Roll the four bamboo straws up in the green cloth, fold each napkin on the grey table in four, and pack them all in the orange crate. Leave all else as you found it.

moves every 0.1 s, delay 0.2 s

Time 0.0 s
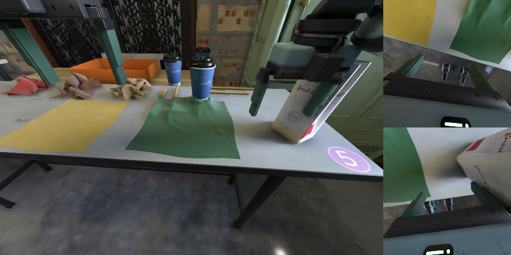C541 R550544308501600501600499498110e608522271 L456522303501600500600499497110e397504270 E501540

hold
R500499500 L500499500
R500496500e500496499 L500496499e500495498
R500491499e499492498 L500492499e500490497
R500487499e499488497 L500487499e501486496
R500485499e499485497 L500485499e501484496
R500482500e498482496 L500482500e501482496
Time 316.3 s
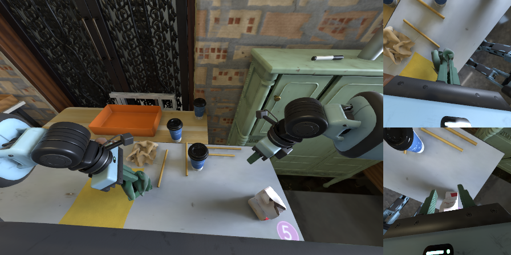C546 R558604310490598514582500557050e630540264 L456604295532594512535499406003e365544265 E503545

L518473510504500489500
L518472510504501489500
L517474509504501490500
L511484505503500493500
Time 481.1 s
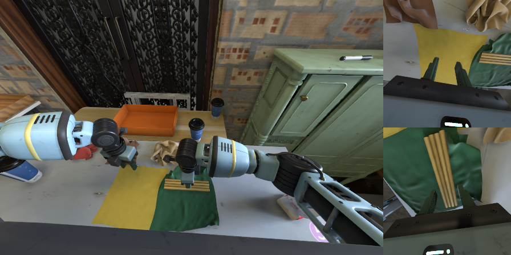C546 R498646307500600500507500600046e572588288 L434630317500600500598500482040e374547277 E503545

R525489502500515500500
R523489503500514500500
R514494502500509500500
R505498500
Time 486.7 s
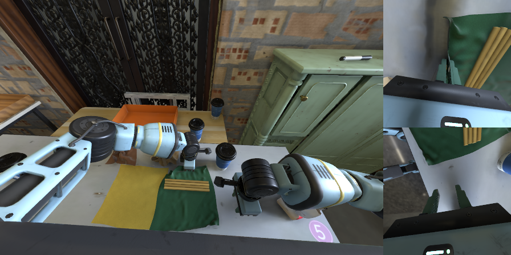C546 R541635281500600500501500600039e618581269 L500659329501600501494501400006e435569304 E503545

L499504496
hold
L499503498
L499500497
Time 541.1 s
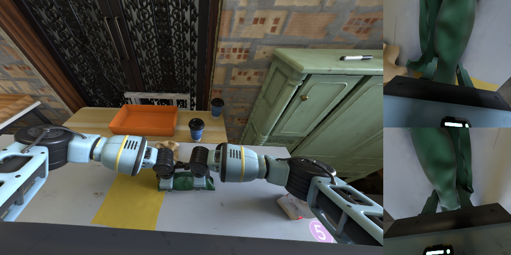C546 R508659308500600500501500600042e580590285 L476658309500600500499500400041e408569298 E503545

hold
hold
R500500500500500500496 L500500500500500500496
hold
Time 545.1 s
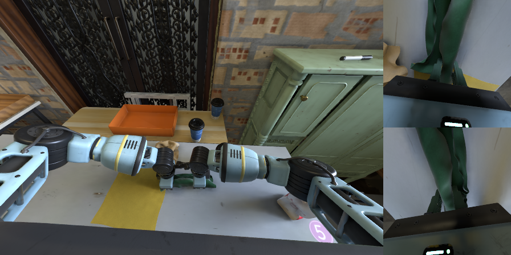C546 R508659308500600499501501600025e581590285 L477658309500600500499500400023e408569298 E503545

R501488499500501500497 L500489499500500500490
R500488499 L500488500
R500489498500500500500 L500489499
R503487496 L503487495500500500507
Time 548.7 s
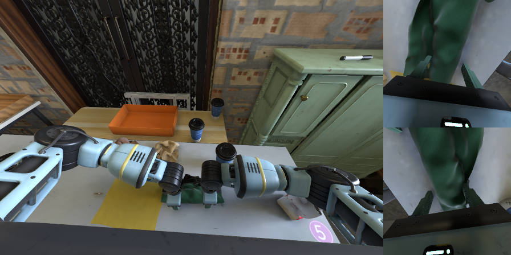C546 R517659293500600499501501600071e592592280 L485659295500600500499500400073e415572300 E503545

hold
R500500500500500500495 L500501500500500500495
hold
hold
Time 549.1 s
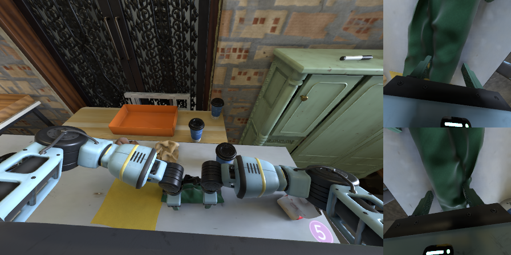C546 R517659293500600500501500600071e592592280 L485659295500600500499500400073e415573300 E503545

hold
hold
L500500500499500500505
R500500500500500500495 L500500500499500500505
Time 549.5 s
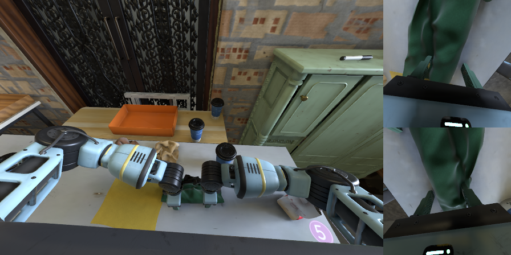C546 R517659293500600500501500600066e592592280 L485659295500600501499501400068e415573300 E503545

L500501500500500500505
R500500500500500500495 L500501500500500500505
hold
hold
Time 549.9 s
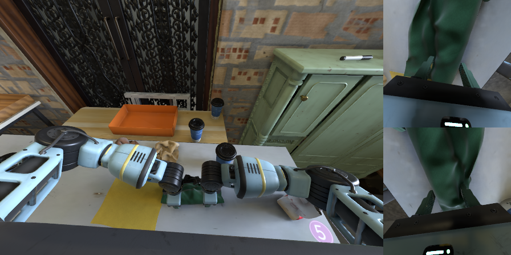C546 R517659293500600500501500600062e592592280 L485659295500600500499500400062e415573300 E503545

hold
R500500500500500500495 L500500499500500500495
hold
R500500500500500500497 L500501500499500500497
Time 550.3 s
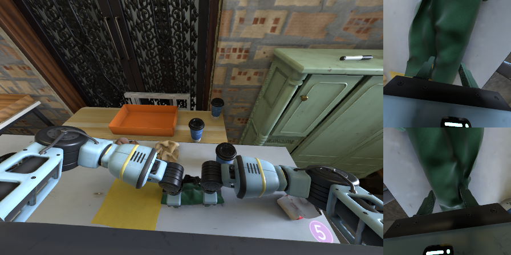C546 R517659293500600500501500600053e592592280 L485659295500600500499500400054e415573300 E503545

hold
hold
hold
R500500500500500500495 L500501500500500500495
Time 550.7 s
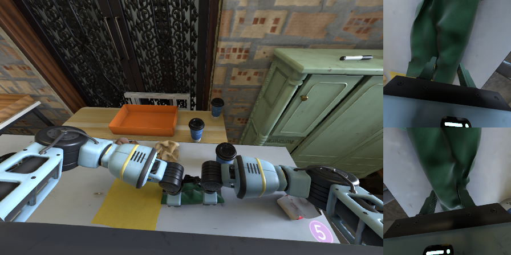C546 R517659293500600500501500600050e592592280 L485659295500600500499500400050e415573300 E503545

hold
R500500500500500500497 L500501500500500500497
hold
hold
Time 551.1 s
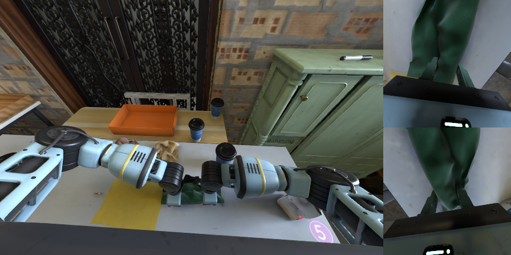C546 R517659293500600500501500600045e592592280 L485659295500600500499500400045e415573300 E503545

hold
R500500500500500500495 L500500499500500500495
hold
R500500500500500500497 L500501500500500500497
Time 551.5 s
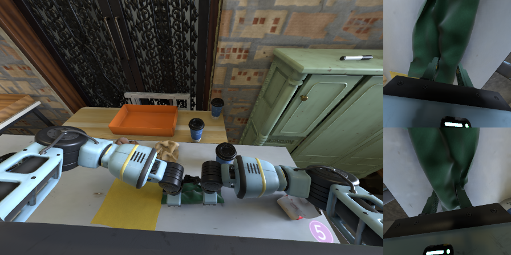C546 R517659293500600500501500600037e592592280 L485659295500600500499500400038e415573300 E503545

hold
hold
hold
R500500500500500500495 L500500500500500500495
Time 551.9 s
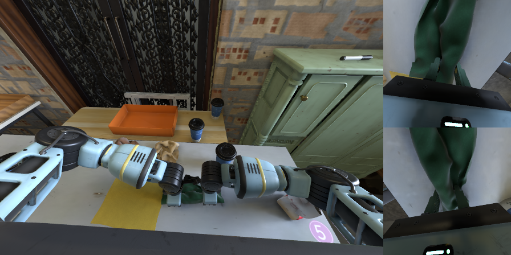C546 R517659293500600500501500600034e592592280 L485659295500600500499500400035e415573300 E503545

hold
L500501500499500500497
hold
hold
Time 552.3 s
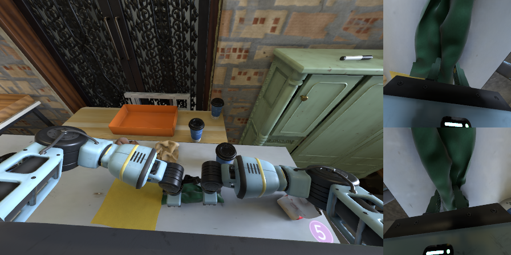C546 R517659293500600500501500600029e592592280 L485659295500600500499500400027e415573300 E503545

hold
hold
hold
L500501500500501500505
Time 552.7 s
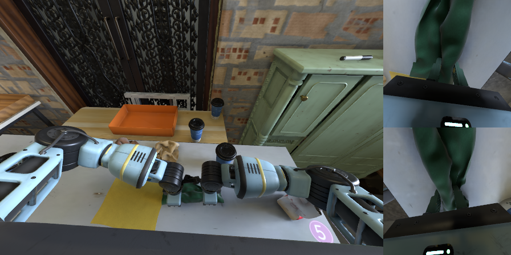C546 R517659293500600500501500600029e592592280 L485659295500600500499500400027e415573300 E503545

hold
L500501500500500500497
hold
hold
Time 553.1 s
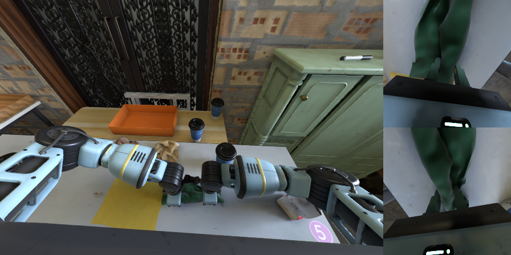C546 R517659293500600500501500600029e592592280 L485659295500600500499500400031e415573300 E503545

hold
hold
hold
hold
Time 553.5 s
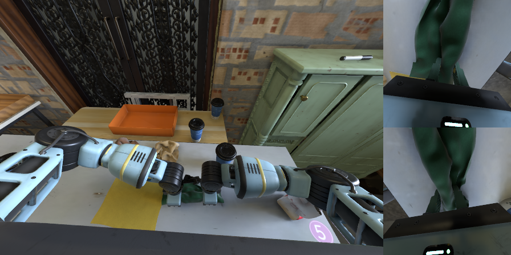C546 R517659293500600500501500600029e592592280 L485659295500600500499500400028e415573300 E503545

hold
hold
hold
hold
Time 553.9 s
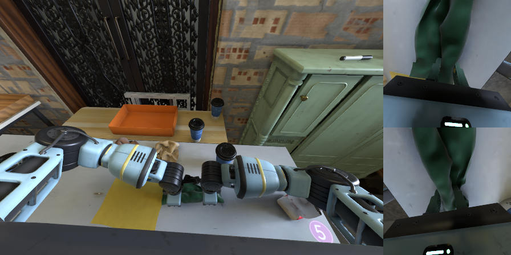C546 R517659293500600500501500600029e592592280 L485659295500600500499500400028e415573300 E503545

hold
hold
hold
hold
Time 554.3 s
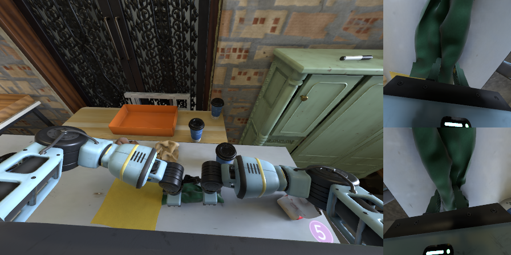C546 R517659293500600500501500600029e592592280 L485659295500600500499500400028e415573300 E503545

hold
hold
hold
hold
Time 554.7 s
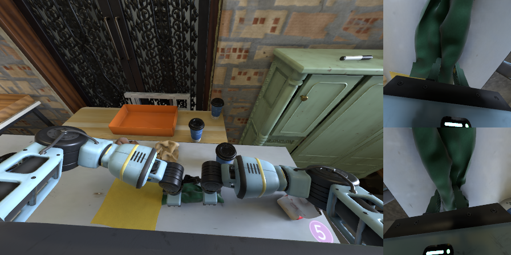C546 R517659293500600500501500600029e592592280 L485659295500600500499500400028e415573300 E503545

hold
hold
hold
hold
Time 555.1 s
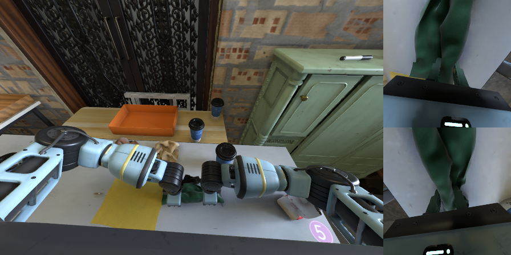C546 R517659293500600500501500600029e592592280 L485659295500600500499500400028e415573300 E503545

hold
hold
hold
hold
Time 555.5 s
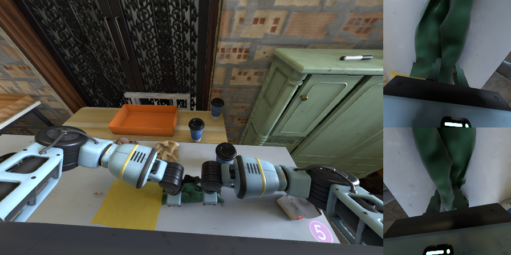C546 R517659293500600500501500600029e592592280 L485659295500600500499500400028e415573300 E503545

hold
hold
hold
hold
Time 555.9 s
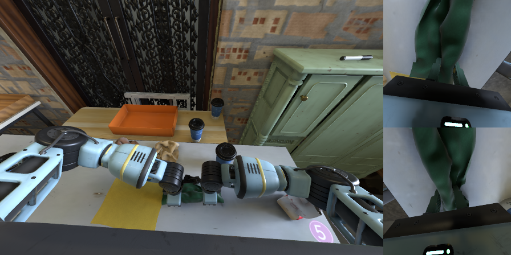C546 R517659293500600500501500600029e592592280 L485659295500600500499500400028e415573300 E503545

hold
hold
hold
hold
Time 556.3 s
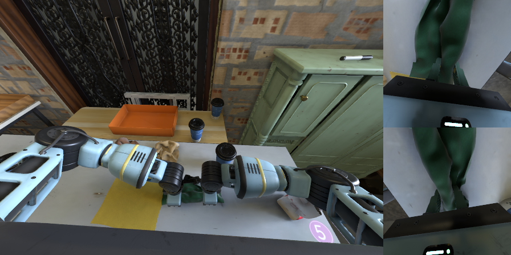C546 R517659293500600500501500600029e592592280 L485659295500600500499500400028e415573300 E503545

hold
hold
hold
hold
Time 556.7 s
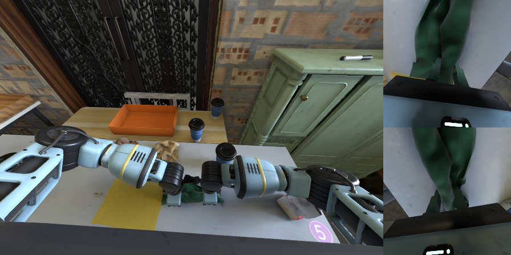C546 R517659293500600500501500600029e592592280 L485659295500600500499500400028e415573300 E503545

hold
R500500500500500500495 L500501500500500500495
hold
R500501500500500500495 L500501499500500500495
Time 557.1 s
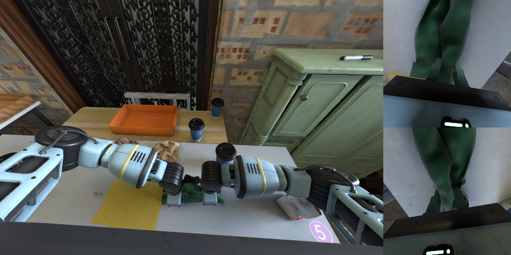C546 R517659293500600500501500600029e592592280 L485659295500600500499500400027e415573300 E503545

hold
R500501501
hold
R500500501500501500505
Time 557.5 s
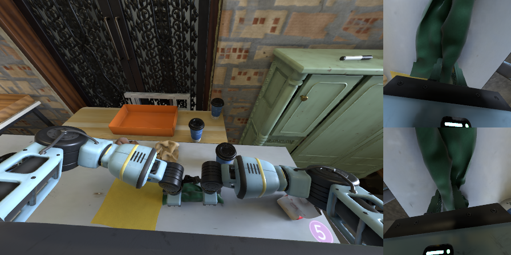C546 R517659293500600500501500600026e592592280 L485659295500600501500501400024e415573300 E503545

L499501499499501500495
hold
R501501501
hold
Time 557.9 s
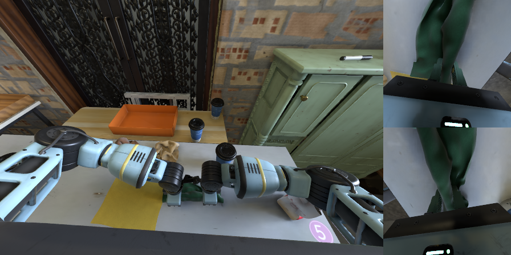C546 R517659293499600499501501600025e592592280 L485659295501600500499500400023e414573300 E503545

hold
L500501498
L500501498500500501505
hold
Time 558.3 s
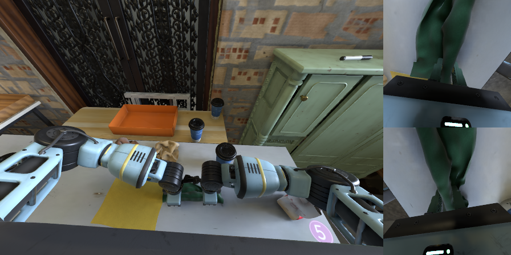C546 R517659293499600499501501600025e592592280 L485659295501600500499500400023e414573300 E503545

hold
R501501501500500499505 L500501499499501499505
R501501501500500499505 L500502499499501499505
R500501501501501500505 L500502498499501500505
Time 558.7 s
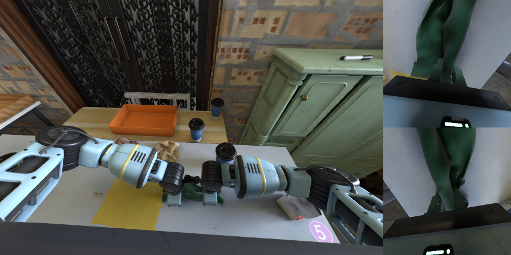C546 R517659293499600499501501600023e592592280 L485658295500600501500501400020e415573300 E503545

R500500500501501500500
hold
hold
hold
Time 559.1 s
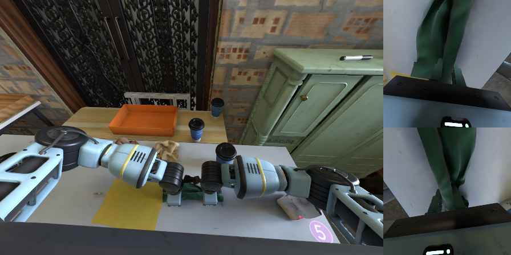C546 R517659293500600500500500600023e592592280 L485659295500600501500501400021e415573300 E503545

hold
hold
hold
hold
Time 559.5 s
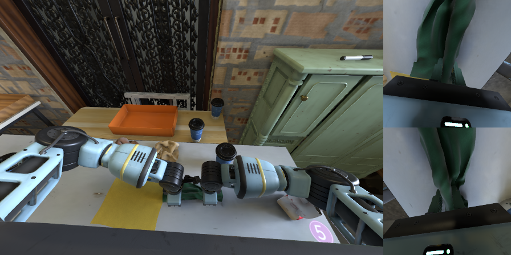C546 R517659293500600500500500600022e592592280 L485659295500600500500500400020e415573300 E503545

hold
L500501498
R500501501500501500505
hold
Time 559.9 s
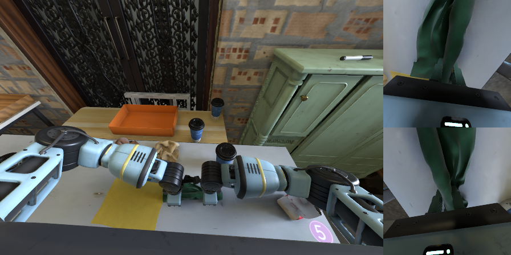C546 R517659293500600500500500600022e592592280 L485659295500600500500500400020e415573300 E503545

L500501499500501500505
R500501500500500500505 L500501500500500500505e502497501
R500501499500500500500
R501501500500501500505 L500502499500501500505
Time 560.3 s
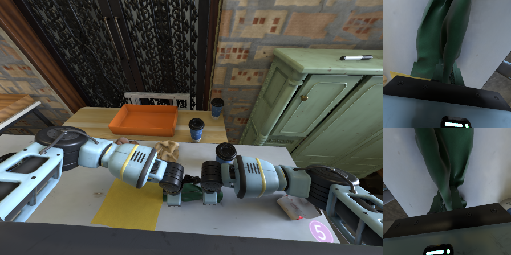C546 R517659293500600500501500600017e592592280 L485659295500600500499500400016e415573300 E503545

hold
hold
hold
hold
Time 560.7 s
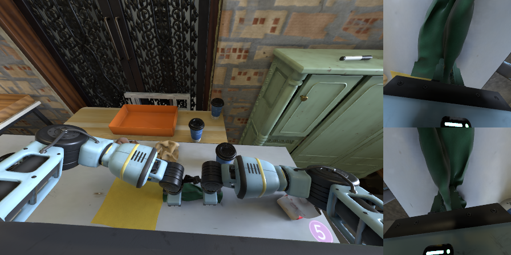C546 R517659293500600500501500600015e592592280 L485659295500600501500501400015e415572300 E503545

hold
hold
hold
hold
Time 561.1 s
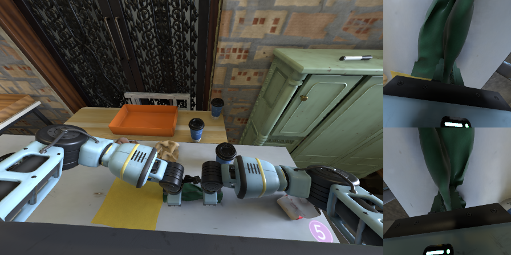C546 R517659293500600500501500600015e592592280 L485659295500600501500501400015e415572300 E503545

hold
R500501502
hold
hold
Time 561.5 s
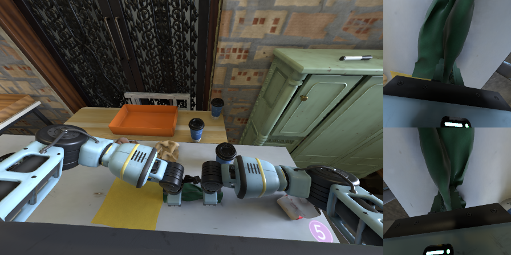C546 R517659293500600500501500600015e592592280 L485659295500600501500501400015e415572300 E503545

hold
hold
hold
hold
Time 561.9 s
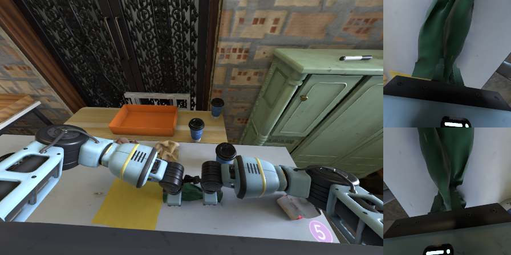C546 R517659293500600500500500600015e592592280 L485659295500600501500501400015e415572300 E503545

hold
hold
hold
hold
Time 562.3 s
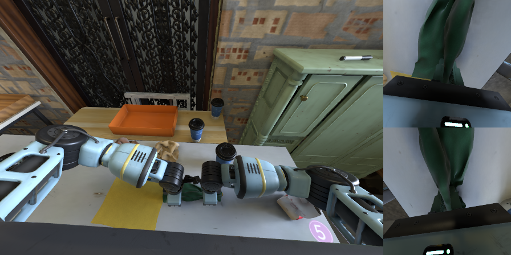C546 R517659293500600500501500600015e592592280 L485659295500600500500500400015e415572300 E503545

hold
hold
hold
hold
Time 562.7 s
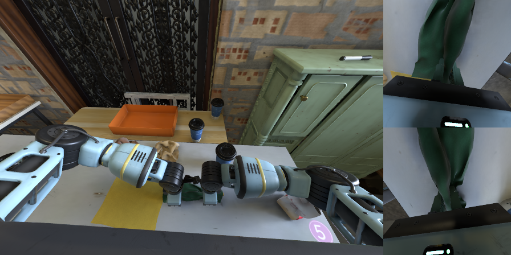C546 R517659293500600500500500600015e592592280 L485659295500600501500501400015e415572300 E503545

hold
hold
hold
hold
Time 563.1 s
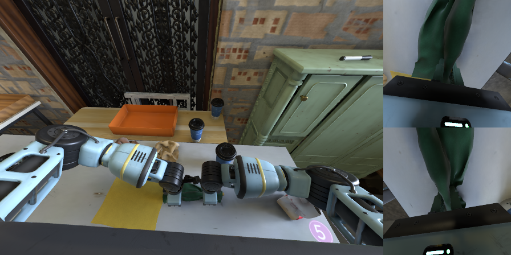C546 R517659293500600500501500600015e592592280 L485659295500600501500501400015e415572300 E503545

hold
hold
hold
hold
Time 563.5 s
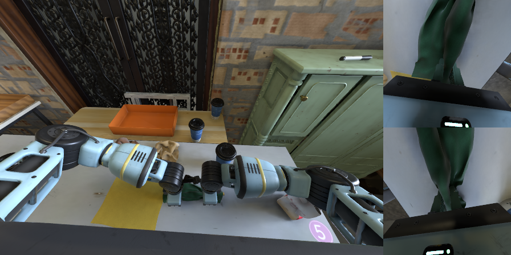C546 R517659293500600500500500600015e592592280 L485659295500600501500501400015e415572300 E503545

hold
hold
hold
hold
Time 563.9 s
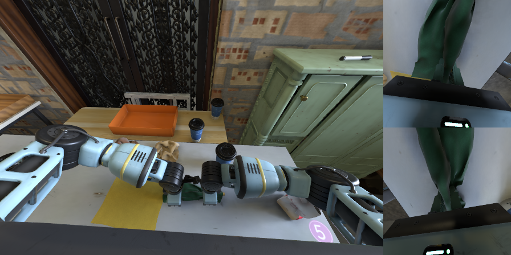C546 R517659293500600500501500600015e592592280 L485659295500600501500501400015e415572300 E503545

hold
hold
hold
hold
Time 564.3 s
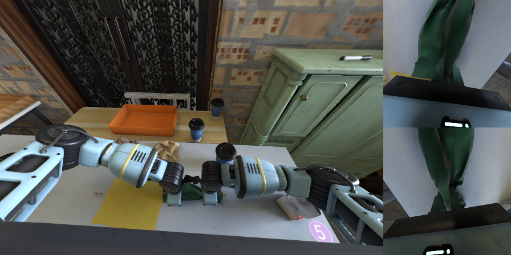C546 R517659293500600500501500600015e592592280 L485659295500600501500501400015e415572300 E503545

hold
hold
hold
hold
